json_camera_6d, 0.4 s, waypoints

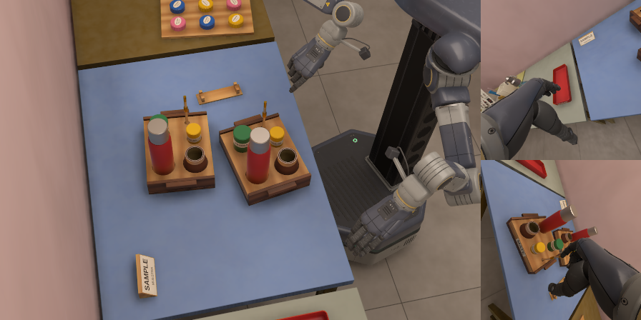R 171 -224 1846, -24 36 90, -64 64 -43, 42, tips 15 7 125, 15 86 126, 6 43 74, -10 41 66, -21 39 60. L 310 173 1560, -1 54 84, 87 -40 28, 96, tips 15 12 123, 21 -106 124, 4 -106 125, -13 -107 122, -28 -104 102. Base. Camera 1657, 1 -55 -84
{"right": {"position": [0.171, -0.224, 1.846], "rotation": [0.731, 0.677, -0.079, -0.639, 0.640, -0.426], "gripper": 0.042, "thumb": [0.015, 0.007, 0.125], "index": [0.015, 0.086, 0.126], "middle": [0.006, 0.043, 0.074], "ring": [-0.010, 0.041, 0.066], "little": [-0.021, 0.039, 0.060]}, "left": {"position": [0.310, 0.173, 1.560], "rotation": [-0.489, -0.735, 0.470, 0.872, -0.404, 0.275], "gripper": 0.096, "thumb": [0.015, 0.012, 0.123], "index": [0.021, -0.106, 0.124], "middle": [0.004, -0.106, 0.125], "ring": [-0.013, -0.107, 0.122], "little": [-0.028, -0.104, 0.102]}, "base": [0.000, 0.000, 0.000]}

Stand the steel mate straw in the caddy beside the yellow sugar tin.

{"done": true}
